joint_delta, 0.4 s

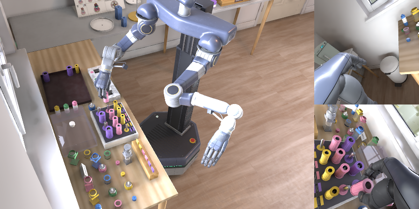R joints 52 40 -64 114 36 -89 13, 472 -166 186, -1 0 -100, 94 34 -1, 23, tips 15 29 124, 25 66 125, 6 67 125, -10 43 56, -22 42 51. L joints 6 78 84 96 -29 -98 -88, 455 511 242, 20 2 -98, -97 -10 -20, 96, tips 15 12 123, 21 -106 124, 4 -106 125, -13 -107 122, -28 -104 102. Torso joints 588. Base. Camera 1264 762 1442, -55 -39 -74, -64 77 7

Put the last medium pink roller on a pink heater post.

R476489488491475517514486t502517495i498491497m500490496r500500500l501500500 L500500500500500500500500 B500500500
